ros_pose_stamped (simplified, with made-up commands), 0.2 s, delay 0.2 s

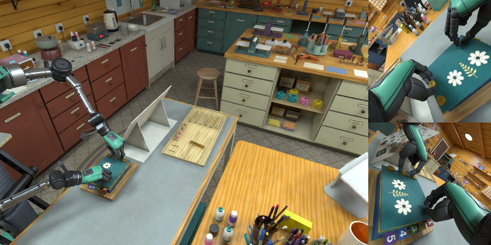R 520 77 81, 32 28 -91, 66 62 42, 3, tips 15 38 124, 23 56 126, 6 56 126, -10 40 66, -21 39 60. L 512 228 80, 1 2 -100, -93 36 0, 13, tips 14 -33 124, 24 -61 125, 6 -59 125, -10 -43 56, -22 -42 51. Base. Camera 988 -568 977, -12 78 -61, 99 17 1
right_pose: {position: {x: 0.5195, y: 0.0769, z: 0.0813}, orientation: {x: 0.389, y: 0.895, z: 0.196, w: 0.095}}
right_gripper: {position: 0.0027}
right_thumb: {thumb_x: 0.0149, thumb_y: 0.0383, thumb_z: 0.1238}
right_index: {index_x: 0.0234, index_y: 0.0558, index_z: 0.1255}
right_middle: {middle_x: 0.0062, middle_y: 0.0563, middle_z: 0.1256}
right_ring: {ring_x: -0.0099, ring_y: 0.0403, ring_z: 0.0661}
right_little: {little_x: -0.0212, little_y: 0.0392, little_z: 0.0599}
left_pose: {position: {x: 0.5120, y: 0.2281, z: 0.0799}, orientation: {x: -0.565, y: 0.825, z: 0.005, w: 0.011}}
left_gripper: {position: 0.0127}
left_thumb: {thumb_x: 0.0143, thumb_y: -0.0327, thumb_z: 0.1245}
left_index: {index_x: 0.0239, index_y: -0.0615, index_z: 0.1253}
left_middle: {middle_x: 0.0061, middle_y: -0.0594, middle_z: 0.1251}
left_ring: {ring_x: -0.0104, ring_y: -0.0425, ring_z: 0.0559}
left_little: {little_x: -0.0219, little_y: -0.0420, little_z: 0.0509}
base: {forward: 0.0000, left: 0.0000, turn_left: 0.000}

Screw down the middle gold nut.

right_pose: {position: {x: 0.5190, y: 0.0754, z: 0.0735}, orientation: {x: 0.390, y: 0.896, z: 0.191, w: 0.093}}
right_gripper: {position: 0.0161}
right_thumb: {thumb_x: 0.0150, thumb_y: 0.0253, thumb_z: 0.1269}
right_index: {index_x: 0.0234, index_y: 0.0551, index_z: 0.1255}
right_middle: {middle_x: 0.0062, middle_y: 0.0555, middle_z: 0.1255}
right_ring: {ring_x: -0.0100, ring_y: 0.0406, ring_z: 0.0657}
right_little: {little_x: -0.0213, little_y: 0.0393, little_z: 0.0595}
left_pose: {position: {x: 0.5126, y: 0.2270, z: 0.0800}, orientation: {x: -0.677, y: 0.736, z: 0.002, w: 0.007}}
left_gripper: {position: 0.0175}
left_thumb: {thumb_x: 0.0141, thumb_y: -0.0294, thumb_z: 0.1249}
left_index: {index_x: 0.0241, index_y: -0.0642, index_z: 0.1256}
left_middle: {middle_x: 0.0057, middle_y: -0.0618, middle_z: 0.1254}
left_ring: {ring_x: -0.0093, ring_y: -0.0424, ring_z: 0.0560}
left_little: {little_x: -0.0219, little_y: -0.0410, little_z: 0.0519}
base: {forward: -0.0001, left: 0.0000, turn_left: 0.000}
